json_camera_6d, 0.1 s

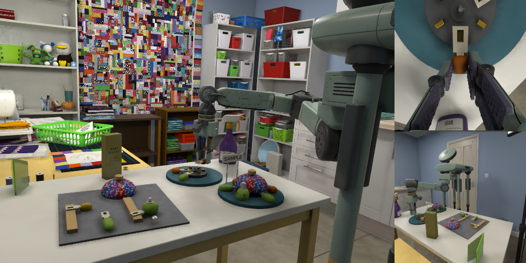R 28 104 1167, -5 98 18, -86 -13 49, 21. Base. Camera 365, 5 -98 -18
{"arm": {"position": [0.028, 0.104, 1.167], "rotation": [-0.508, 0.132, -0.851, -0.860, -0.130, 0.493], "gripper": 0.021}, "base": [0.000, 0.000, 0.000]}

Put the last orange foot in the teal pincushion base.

{"arm": {"position": [0.029, 0.108, 1.170], "rotation": [-0.508, 0.132, -0.851, -0.860, -0.130, 0.494], "gripper": 0.018}, "base": [0.000, 0.000, 0.000]}
